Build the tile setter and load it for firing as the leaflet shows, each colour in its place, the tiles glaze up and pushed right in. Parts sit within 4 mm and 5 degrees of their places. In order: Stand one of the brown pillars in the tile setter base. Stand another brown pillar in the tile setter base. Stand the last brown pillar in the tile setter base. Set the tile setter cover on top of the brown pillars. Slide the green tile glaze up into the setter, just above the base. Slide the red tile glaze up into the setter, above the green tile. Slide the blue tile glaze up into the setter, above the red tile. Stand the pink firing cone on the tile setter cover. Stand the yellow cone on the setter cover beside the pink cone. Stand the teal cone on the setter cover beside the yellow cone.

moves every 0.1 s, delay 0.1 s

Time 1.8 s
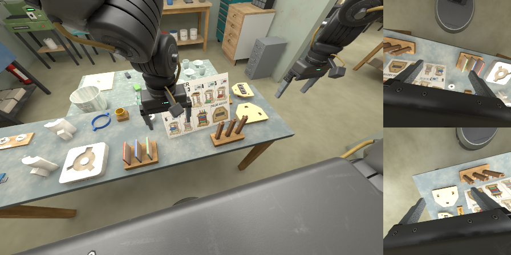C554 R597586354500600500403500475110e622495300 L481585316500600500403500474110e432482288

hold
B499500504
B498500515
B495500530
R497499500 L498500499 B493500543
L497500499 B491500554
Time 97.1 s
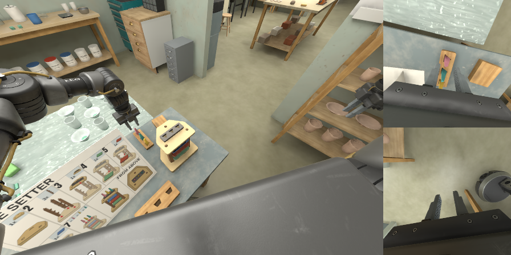C554 R679612351499600501470500405030e637526304 L417649357498600499571502571034e396553309

L500519500500500500475
L500510500
hold
hold
hold
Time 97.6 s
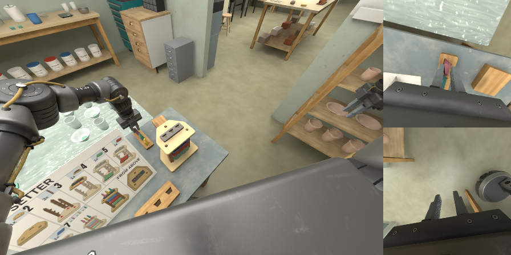C554 R679612351499600501470500405030e637526304 L417656357498600499571502571012e397557309

hold
L500497500500500500497
L500485499500500500497
L500471499500500500497
L502457498500502500497
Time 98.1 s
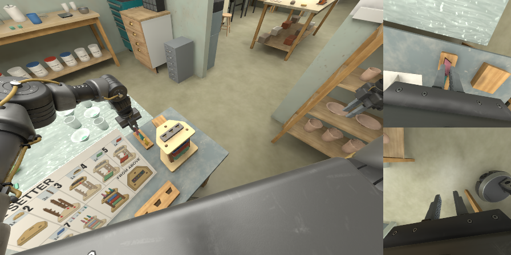C554 R679613351499600501470500405030e637526303 L417652357498600499571502571012e397555308

L507451495500506500497
L518454489500515500497
L529461482499525500497e502465497
L536465477499531500497
L538468476499533500497
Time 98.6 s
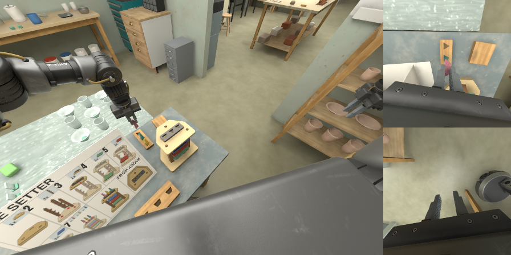C554 R679613351499600501470500405030e638526304 L428627350498600499590502544012e395535306

L539469476500533500497
L538468476500533500497
L538468476499533500505
L538468476499533500500
L538469476499533500500
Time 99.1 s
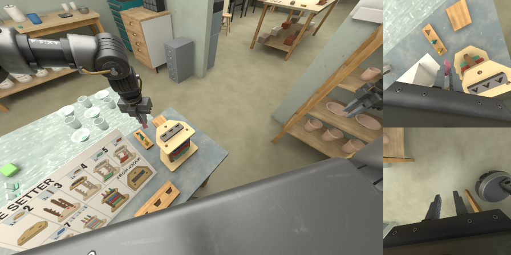C554 R679613351499600501470500405030e638526304 L446612339497600501600503491012e400523306

L538469476499533499500e522471496
L539468476499533499500
L536471477500531500500
L529488481500525500500
L520507487499518500500
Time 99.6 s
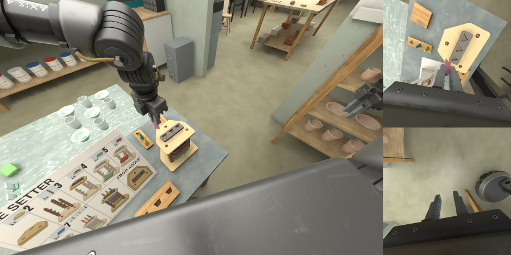C554 R679613351499600501470500405030e637526304 L467597326498600502576503435012e414508304

L510518494499509499500
L503519499500503499500
L499513500
L499506499
L500501499
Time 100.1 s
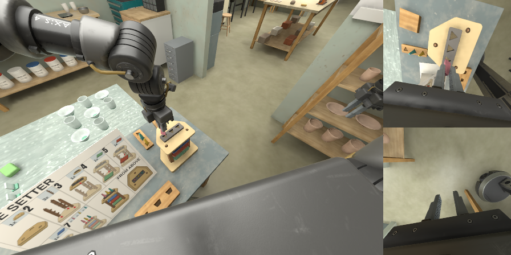C554 R679613351499600501470500405030e638526303 L470604324499600502570502428012e416512306

hold
hold
hold
hold
hold
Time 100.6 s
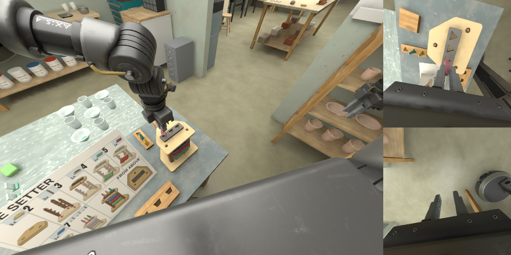C554 R679613351499600501470500405030e638526304 L470604324499600502570502428012e416512306

hold
L500504500
L500508501500499500500
L500510501
L500510500
L500511499
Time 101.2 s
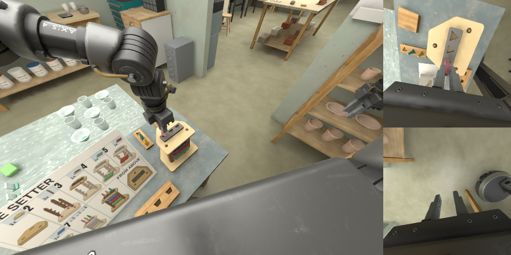C554 R679613351499600501470500405030e637526304 L470607325499600502570502429012e416514307

L500511499
hold
hold
L499501500
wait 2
L499501500500500500514
hold
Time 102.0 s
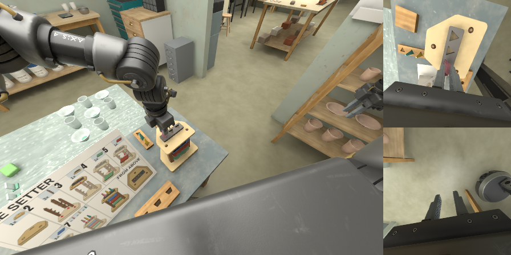C554 R679613351499600501470500405030e637526304 L470610325499600502570502429012e416517309

hold
L500501500
L500500500
hold
L500492500
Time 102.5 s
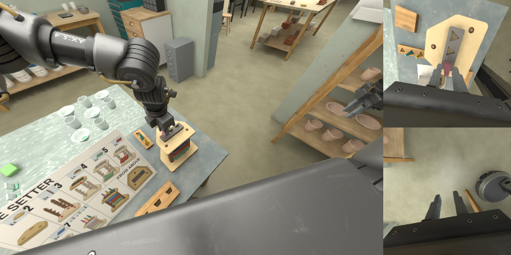C554 R679613351499600501470500405030e637526304 L470611325499600502570502429026e417517308

L500478500
L496468501500495500509
L490468503500487500500e491477487
L479480508500474500500e485487490
L468501514500459500500e481496493
